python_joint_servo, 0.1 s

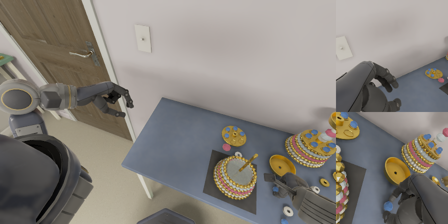R joints 77 84 -133 121 15 -57 100, 381 -304 18, 0 0 -100, 94 -34 0, 10, tips 15 29 124, 15 65 125, 7 44 74, -10 40 66, -21 39 60. L joints 88 37 -34 127 92 -100 9, 342 262 283, 17 -54 -82, -94 17 -30, 19, tips 15 -30 124, 24 -64 125, 6 -64 125, -10 -40 66, -21 -40 59. Torso joints 591. Base. Camera 104 28 629, 60 23 -76, 36 -93 0
right.servo_j([1.340, 1.462, -2.314, 2.115, 0.261, -1.000, 1.746])
right.gripper.move(0.010)
right.move_thumb(0.015, 0.029, 0.124)
right.move_index(0.015, 0.065, 0.125)
right.move_middle(0.007, 0.044, 0.074)
right.move_ring(-0.010, 0.040, 0.066)
right.move_little(-0.021, 0.039, 0.060)
left.servo_j([1.536, 0.641, -0.594, 2.218, 1.613, -1.753, 0.161])
left.gripper.move(0.019)
left.move_thumb(0.015, -0.030, 0.124)
left.move_index(0.024, -0.064, 0.125)
left.move_middle(0.006, -0.064, 0.125)
left.move_ring(-0.010, -0.040, 0.066)
left.move_little(-0.021, -0.040, 0.059)
torso.move(0.591)
base.move(0.000, 0.000, 0.000)

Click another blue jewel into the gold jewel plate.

right.gripper.move(0.006)
right.move_thumb(0.015, 0.031, 0.124)
right.move_index(0.015, 0.062, 0.125)
right.move_ring(-0.010, 0.041, 0.066)
left.move_little(-0.021, -0.040, 0.058)
